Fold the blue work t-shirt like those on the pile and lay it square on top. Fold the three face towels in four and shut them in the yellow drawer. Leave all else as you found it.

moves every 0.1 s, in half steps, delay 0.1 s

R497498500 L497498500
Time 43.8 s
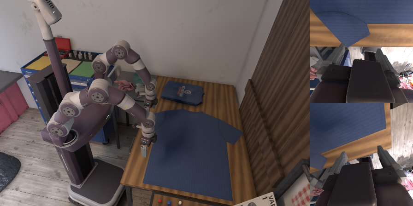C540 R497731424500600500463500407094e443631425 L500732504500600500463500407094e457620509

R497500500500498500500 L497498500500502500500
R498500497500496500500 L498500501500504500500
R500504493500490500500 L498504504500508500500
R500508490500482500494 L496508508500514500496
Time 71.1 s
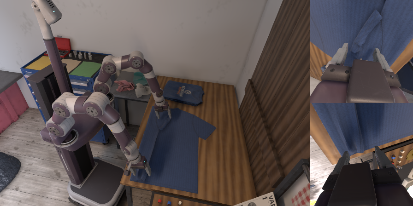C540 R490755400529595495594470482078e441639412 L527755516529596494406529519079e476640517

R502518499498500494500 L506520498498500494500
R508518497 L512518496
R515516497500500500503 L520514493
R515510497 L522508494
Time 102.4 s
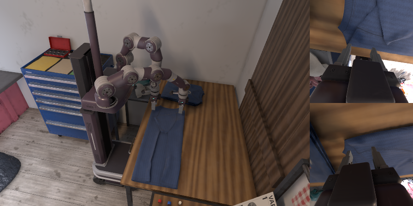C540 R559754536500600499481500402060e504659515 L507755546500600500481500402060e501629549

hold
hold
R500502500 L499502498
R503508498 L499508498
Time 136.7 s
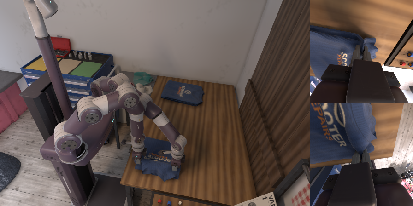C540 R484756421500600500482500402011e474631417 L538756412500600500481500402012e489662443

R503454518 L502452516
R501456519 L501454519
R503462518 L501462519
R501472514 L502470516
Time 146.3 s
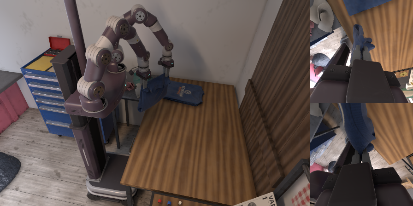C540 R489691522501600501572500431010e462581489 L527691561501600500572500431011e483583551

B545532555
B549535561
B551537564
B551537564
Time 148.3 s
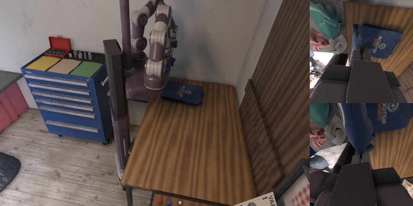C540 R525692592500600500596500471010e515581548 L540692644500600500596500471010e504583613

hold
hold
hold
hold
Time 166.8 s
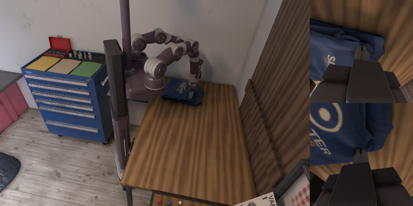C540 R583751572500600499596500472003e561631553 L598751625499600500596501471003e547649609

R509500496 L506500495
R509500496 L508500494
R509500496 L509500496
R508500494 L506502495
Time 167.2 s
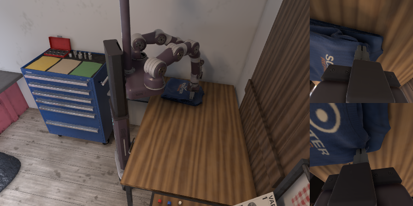C540 R585752572500600500596500472003e562632552 L600752624499600500596501471003e548651609

R508502494 L509500496
R509500496 L508500494
R508500497 L508500494
R506502495 L506500495
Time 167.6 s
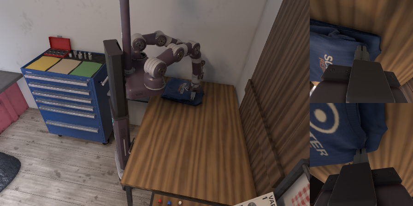C540 R587752571500600500596500472003e563633551 L602752624499600500596501471003e548654608

R508502494 L508500497
R509500496 L509500496
R509500496 L508500494
R509500496 L506500495
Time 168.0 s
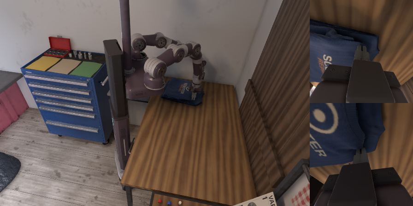C540 R589753570500600499596500472003e564634550 L605753623499600500596501471003e549657607

R509500496 L506502495
R508500497 L509500496
R508502497 L508500497
R509500496 L506500495
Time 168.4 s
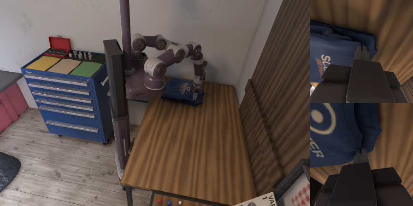C540 R591753570500600499596500472003e565635549 L607753622499600500596501471003e549661607

R508500494 L508500494
R506502495
L498500497
R499500498
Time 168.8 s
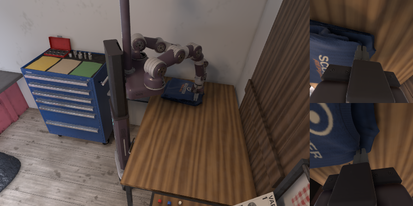C540 R593754569500600500596500472003e566636548 L608753622499600500596501471003e549664606

hold
hold
hold
R499492498502500499505 L499494498499500498506
R500486497502500499512 L499488498499500496513
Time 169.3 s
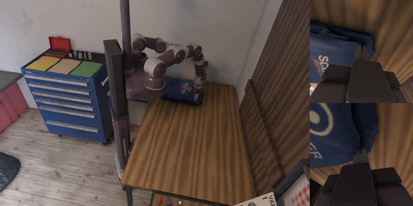C540 R593754569500600500596500472005e566636548 L608754622500600500596500471003e549664606

R501474494 L499476498500498493500
R501466492500498500516 L500466497497498490514
R505466489504490499500 L502458496496500488500
R508474487507482500517 L505456496496500488514e506434505
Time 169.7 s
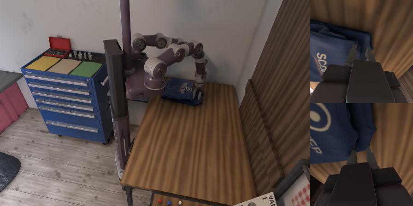C540 R594748568500600501596500473031e566631547 L609748622506600499596494472030e551652607

R511480485509474499500 L508458494498500487500
R515486479512470499517 L510462490498500487515
R521488475514468499500 L515466487496500488500
R522490472513468498511 L517470485497500490508
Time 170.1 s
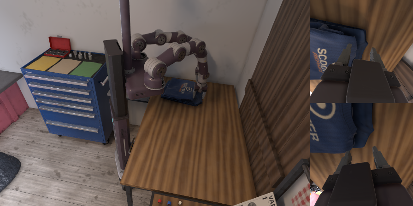C540 R597744564500600509600501493066e568626542 L612740620516599497595483472059e551638608

R521492475510472497500 L515478487499500491500
R516496478507478500503 L512486486499500491503
R511498485506484501500 L509490491498500494500
R506498491504492499500 L504494495
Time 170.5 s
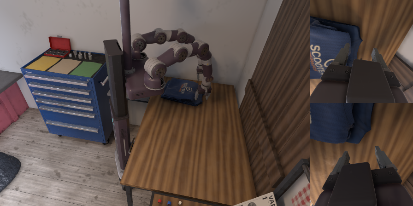C540 R601743559498599516599500513080e572626535 L615736617523597496593477472070e551634607

R502498496502496499500 L502496496499500498500
hold
L497498500
hold
hold
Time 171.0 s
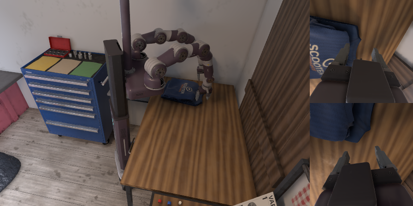C540 R602743559497598518599500516080e573626533 L616736617524597495593476473070e551634607

R493494500500502500500 L491498501
R485490503498504501494 L482498503501500502495
R473486507497506500500 L470496507502500503500
R461482514494508499492 L458496511502500506494
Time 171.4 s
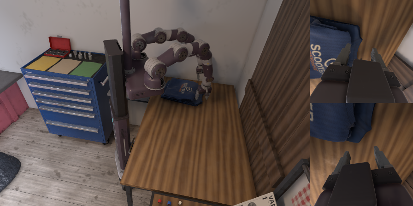C540 R600742559498599517599500514074e572625534 L614736618523597496593477472065e551633607

R450476519494512499500 L445498516501500509500
R439474525494516502492 L433498519501500509493
R434478525492516503500 L431498518503500510500
R437482526493514500492 L431498518503500510494
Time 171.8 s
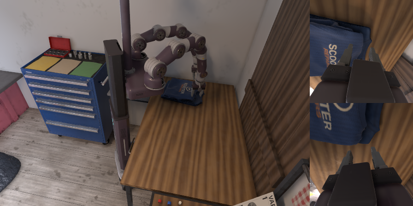C540 R589737564499599512600501504057e566618540 L601735621518598497594482472052e549626610

R439486525493514500500 L434498518501500512500
R437490526494516502492 L436498517501500512494
R437492526494516502500 L437498516504500512500
R438494528491516501492 L439498515504500512493
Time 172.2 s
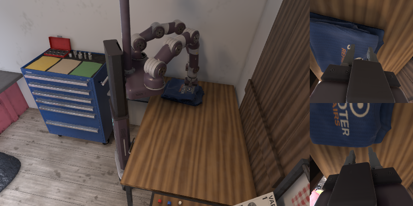C540 R575735570500600507600500492041e558613548 L587736625510599498595490472040e546621613

R440496526491516501500 L442498515503500510500
R440498526494516502493 L442500515503500510494
R441498528496514501500 L443500514501500509500
R438502530497510502495 L443500514502500506495
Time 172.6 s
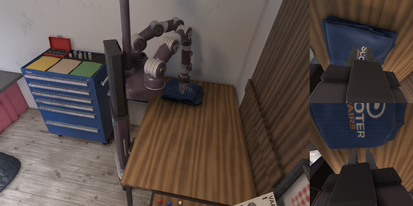C540 R562734576500600501598500480026e548611556 L574736629502600500596498472027e543617615

R434510535498508501500 L443506514
R432516539500506500495 L442512515501500502495
R436522541501504502500 L446518514
R443528537501504502495 L452524513498500501495
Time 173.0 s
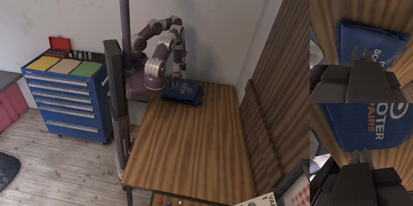C540 R548737585501600499597499475016e538613564 L562738633501600500596499472017e540615620

R457534529503506500500 L463530510
R470538520 L474532504501500502500
R483538507501502502500 L486534501
R493536500 L493536498
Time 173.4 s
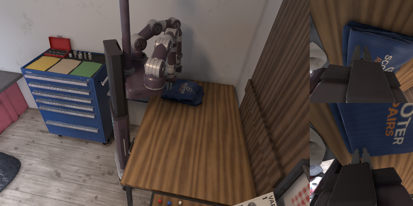C540 R539745591500600499596500472011e531621569 L555745635500600500596500472012e538620624

R497528500 L496528498
R499518498 L499516498
L498506497
R498500497 L498500497
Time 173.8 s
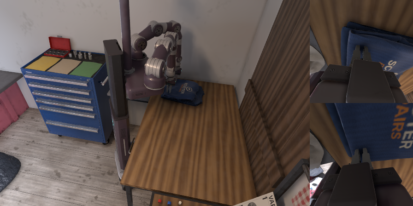C540 R539751591500600500596500472011e531627571 L554751635500600500596500472012e539626625

hold
hold
L499498498
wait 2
R499500498 L499500498
R499502498
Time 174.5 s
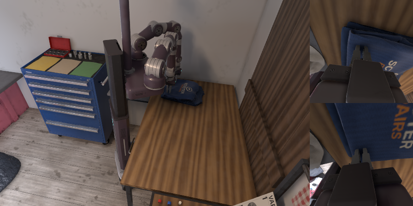C540 R538751591500600500596500472011e531627571 L554751635500600500596500472012e539626625

L499500498
R499500498
R499502498 L499500496
L499502496
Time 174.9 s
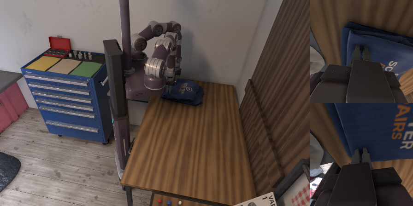C540 R538751591500600500596500472011e531628571 L554752635500600500596500472012e539627626

R500500497 L499502498
R500500497
R498502497 L499500498
R496502498 L496502498
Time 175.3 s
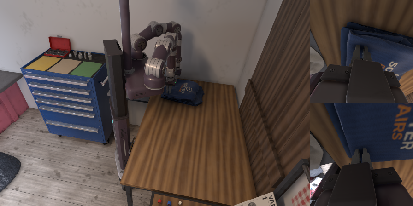C540 R539752591500600500596500472011e531628571 L554752635500600500596500472012e540627626

R493502500 L492502499
R491500501 L488500501
R490500500 L488500501
R490500500 L488500501
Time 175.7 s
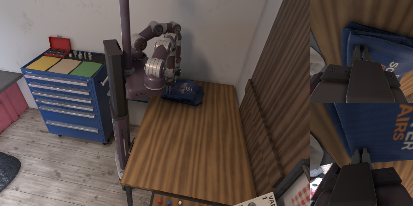C540 R537753591500600500596500472011e530629572 L553753635500600500596500472012e539628626

R490502500 L487500502
R490502500 L488500501
R490502500 L488500501
R493502500 L488500501
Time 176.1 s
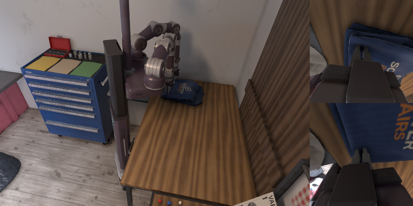C540 R536753592500600500596500472011e528630572 L551754636500600500596500472012e538628627

R491500501 L488500501
R490500500 L488502501
R490500500 L487502502
R490500500 L487500502
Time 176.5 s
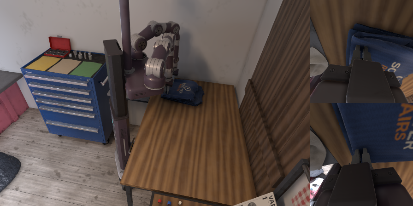C540 R534754592500600500596500472011e527630573 L548754637500600500596500472012e537628629

R490500500 L488500501
R490500500 L488500501
R490500500 L488500501
R491500501 L488500501
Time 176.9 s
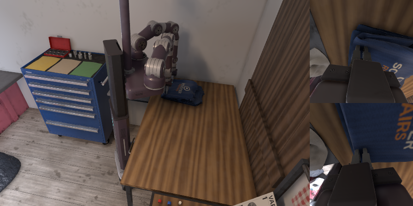C540 R532754593500600500596500471011e526630573 L546755637500600500596500472012e536628630

R491500501 L488500501
R493500500 L490502500
R496500498
R498500497
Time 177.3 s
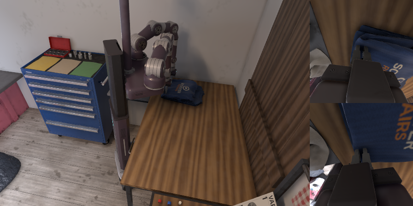C540 R530754594500600500596500472011e524630573 L544755638500600500596500472012e535629631

L499498498
R499500498
hold
hold
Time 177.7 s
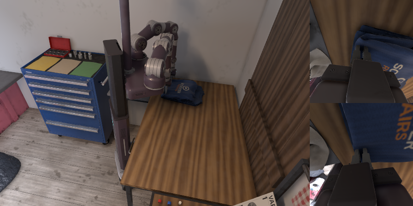C540 R530754593500600500596500472011e524631573 L543755638500600500596500472012e535629631

hold
R499494498 L499492498
R499484498 L499482498
R500470497 L499468498
R502460496502500499503 L502456496500500500503
R506458495 L506452495
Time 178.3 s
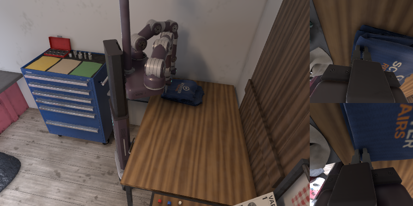C540 R530751594500600500596500472011e524627573 L543752638500600500596500472012e534625631

R514458492500500500506 L512454493500500500503
R530460483 L527460490
R544466478500500500503 L542466487500500500504
R558470475 L557470483
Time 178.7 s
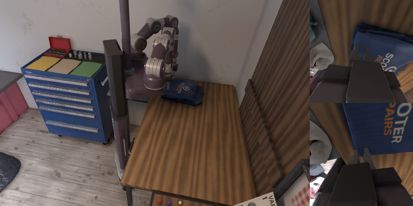C540 R534742592500600501596500472018e527619570 L547742637500600500596500472018e534616628

R569474469499500498504 L565474477500500500504
R577478466 L572476477
R579482465500500500504 L575482477500500500504
R574486466 L574486479
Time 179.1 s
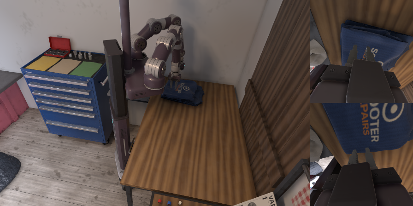C540 R549736586500600501596500472025e538614564 L562736633500600501596500472026e539614620

R572490467499500498500 L572490477499500498500
R569496469498500494500 L570494477498500494500
R566500469497500492500 L566498479497500490500
R564502469499500491500 L566500479498500487500
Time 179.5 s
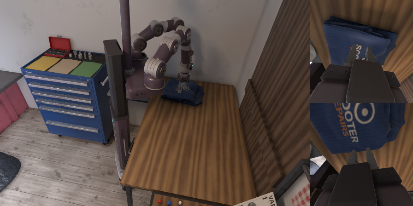C540 R566734579501600500596499472029e548613557 L578734629501600500596499472030e543617615

R564504469499500491500 L568500478498500487500
R565506467499500491500 L571500478498500487500
R565508467499500491500 L570502477498500487500
R564512466499500491500 L571502478498500487500
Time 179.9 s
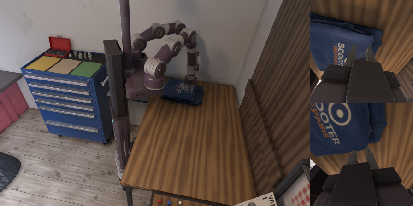C540 R580736572506600499596494472029e556615552 L594735624510600498595490472030e547623611

R561516465499500491500 L569504479498500487500
R552516472499500491500 L560506481497500490500
R541514478 L545506484499500491500
R527508486499500496500 L530504490500500493500
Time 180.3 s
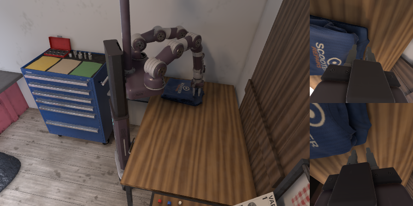C540 R593739565511599498595489472029e562619547 L609736620517598496594483472030e550631608

R516506491499500496500 L518500494
L506500498
hold
hold
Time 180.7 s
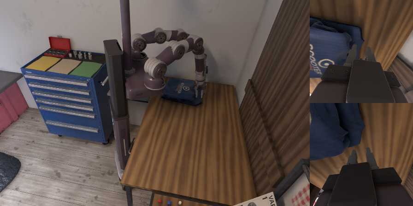C540 R598741563513599498595487472029e564622545 L614737619520598496594480472030e551635607

R499498498
hold
R499508498e502512503 L499508498e498514501
R497524500e502526503 L499522498e498530501
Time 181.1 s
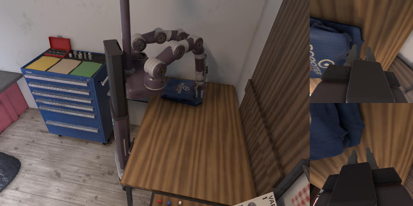C540 R598741563514599498595486472029e564622545 L614737619520598496594480472030e551635607

R497534500e501538502 L497534500e500538500
R499532498e500536500 L497532500e501536502
R499518498e500524500 L499518498e498526501
L498504497
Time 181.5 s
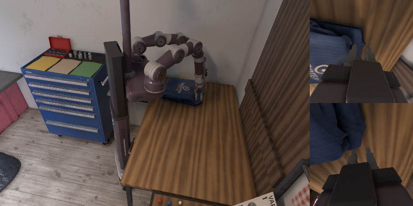C540 R598748563514599498595486472029e565628546 L614744619520598496594480472030e551641607

hold
hold
hold
R499500498
R496498501500500500497 L497498500500500500497
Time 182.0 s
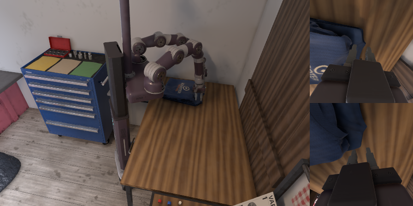C540 R598748563514599498595486472029e565629545 L614744619520598496594480472030e551642607

R491494504 L494498502
R485488511501500504493 L489496505501500504493
R480484520501500509500 L483496510501500509500
R476484525501500512489 L478498511504500512489
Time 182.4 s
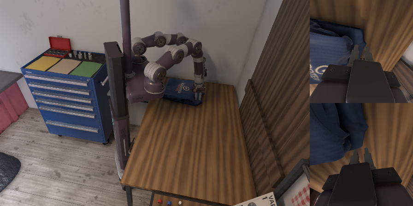C540 R596747565512599498595488472019e564628546 L613744619519598496594481472020e551642608

R473488527502500513500 L477498512503500515500
R474498522502500513500 L478504511503500515500
R479514513503500510500 L480516507503500510500
R486524505502500506500 L486524501502500506500
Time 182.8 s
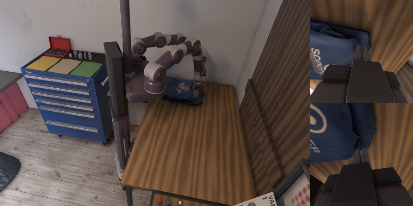C540 R591745570503600499596497472007e562627548 L608745622509600498596491472007e551644608

R488524501 L488526501
R489520498500500500503 L488520501500500500503
R489512498500500500503 L489510498500500500503
R490504500500500500503 L492504499500500500496
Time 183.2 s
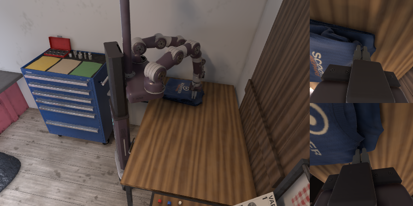C540 R589750571500600499596500472007e563632550 L606750623506600499596494472010e551648609

R494500499500500500496
hold
hold
hold
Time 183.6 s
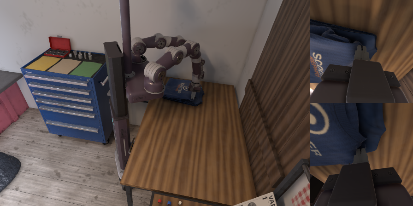C540 R588751571500600499596500472002e562633550 L605751623506600499596494472003e551648609

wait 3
R499500498
R499502498 L498500497
R497504500 L498504497
R497506500 L497506500
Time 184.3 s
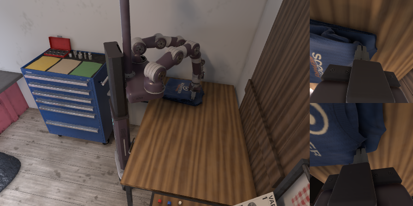C540 R588752571500600499596500472002e562633550 L605751623506600499596494472003e551648609

R499508498 L497508500
R499508498 L499508498
R499508498 L498508497
R499510498503500500500 L498508497500502500500
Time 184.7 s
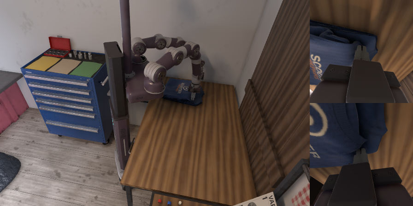C540 R588754571500600499596500472002e563635550 L605754623506600499596494472003e551651609

R499510498 L498510497
R499510498 L497510500
R497510500 L497510500
R497508500 L498508497
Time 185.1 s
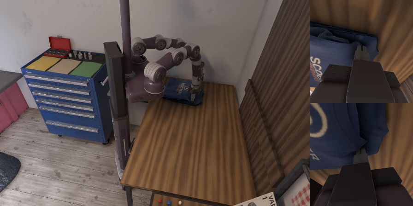C540 R588756571500600500596500472002e563637550 L605756623505600499596494471003e551653609

R499498498 L497498500
hold
L499500498
hold
